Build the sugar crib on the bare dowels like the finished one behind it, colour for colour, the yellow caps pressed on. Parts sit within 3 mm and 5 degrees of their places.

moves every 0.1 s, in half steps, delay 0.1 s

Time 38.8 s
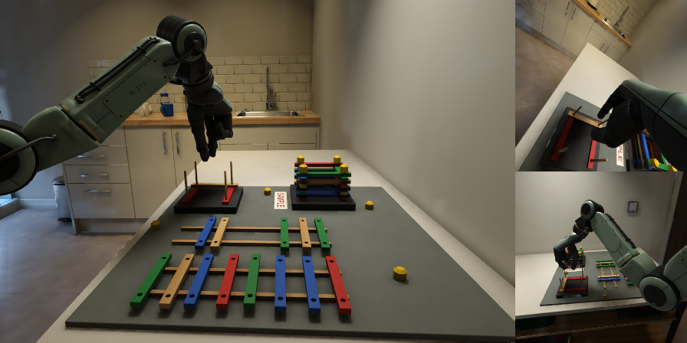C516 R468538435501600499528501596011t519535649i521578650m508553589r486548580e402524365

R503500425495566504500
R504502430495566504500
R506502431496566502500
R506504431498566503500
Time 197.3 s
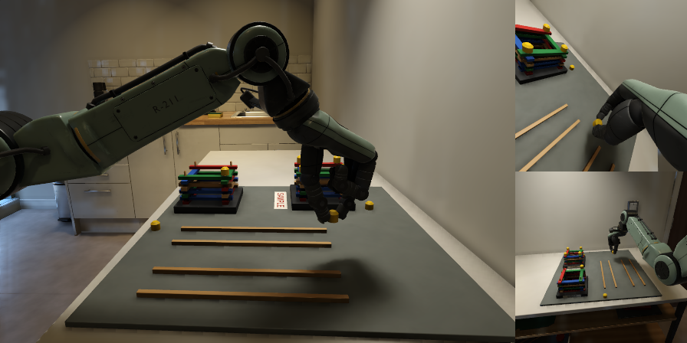C516 R524548369501600499597499526003t519541649i522572649m508554576r487551568e416520346

R420468564501480503500
R420468564501480503500
R420468564501478503500
R418470563501478503500
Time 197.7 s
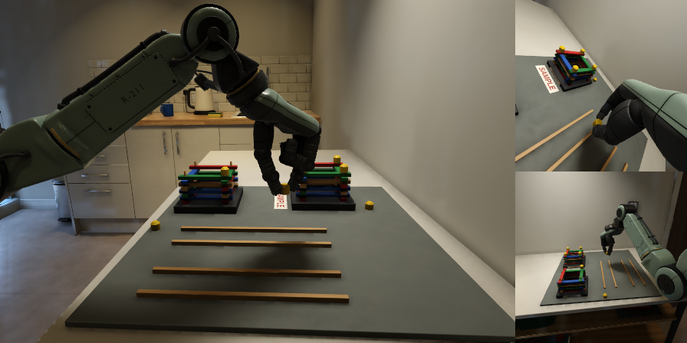C516 R506541383501600499592499540003t519541649i522572649m508554576r486552568e407524349

R418470563501480503500
R420472564501480503500
R419478565501480503500
R417484567502482501500
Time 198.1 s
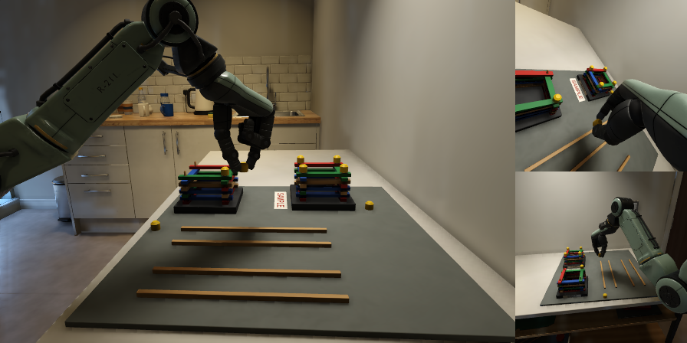C516 R490535395501600499585500552003t519541649i522572649m508554576r486552568e400527352

R416490566502484501500
R417496564501484503500
R423500559501488503500
R432502553501492503500
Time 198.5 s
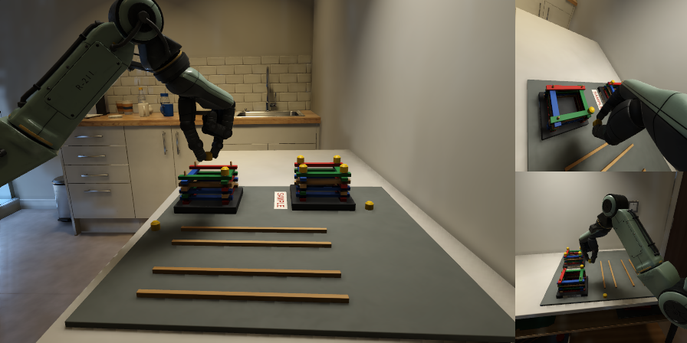C516 R470533411501600499577500563003t519541649i522572649m508554576r486552568e392529355

R445506545501494503500
R459512535t504517495
R474516521
R488518506
